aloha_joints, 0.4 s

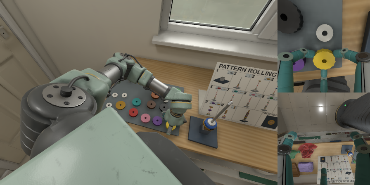R joints -13 128 21 106 -85 102 84, 385 -401 464, 0 0 -100, 0 100 0, 142, tips 0 -82 147, 71 41 147, -71 41 147. L joints 57 38 -92 108 -150 93 11, 398 162 13, 1 -1 -100, 80 -60 1, 48, tips 0 33 137, 27 -16 136, -28 -15 136. Torso joints 446. Base. Head 48 52. Camera 75 54 694, 40 45 -79, 74 -67 0
[0.998, 0.657, -1.608, 1.892, -2.622, 1.615, 0.186, 0.34, 0.000, 0.033, 0.137, 0.027, -0.016, 0.136, -0.028, -0.015, 0.136, -0.224, 2.229, 0.370, 1.850, -1.483, 1.774, 1.468, 1.00, 0.000, -0.082, 0.147, 0.071, 0.041, 0.147, -0.071, 0.041, 0.147, 0.446, 0.000, 0.000, 0.000, 0.839, 0.916]

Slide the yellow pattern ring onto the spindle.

[1.011, 0.661, -1.608, 1.905, -2.616, 1.629, 0.185, 0.23, 0.000, 0.029, 0.135, 0.022, -0.013, 0.134, -0.022, -0.012, 0.134, -0.224, 2.229, 0.370, 1.850, -1.483, 1.774, 1.468, 1.00, 0.000, -0.082, 0.147, 0.071, 0.041, 0.147, -0.071, 0.041, 0.147, 0.446, 0.000, 0.000, 0.000, 0.839, 0.916]
